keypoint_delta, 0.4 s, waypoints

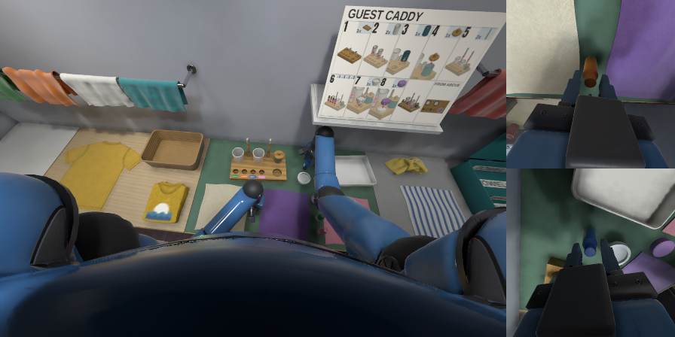R 314 808 483, 1 100 0, 51 0 -86, 36. L -1 808 223, 0 100 0, 97 0 -24, 36. Base. Camera 901, 0 88 47, 100 0 0

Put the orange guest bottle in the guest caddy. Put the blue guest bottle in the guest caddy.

R500500500503500493497500506 L499500500489499504516499497 B500500500
